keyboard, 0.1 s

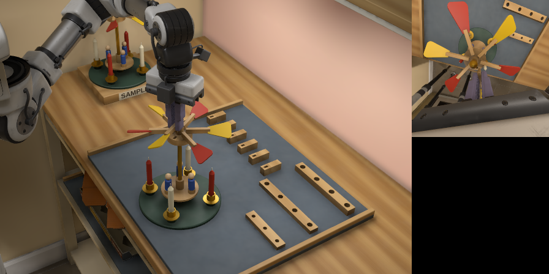R -49 709 986, 1 100 0, 88 0 -47, 7. Base. Camera 973, 1 60 80, 100 -2 0

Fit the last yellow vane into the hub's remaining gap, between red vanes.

> f3 x7
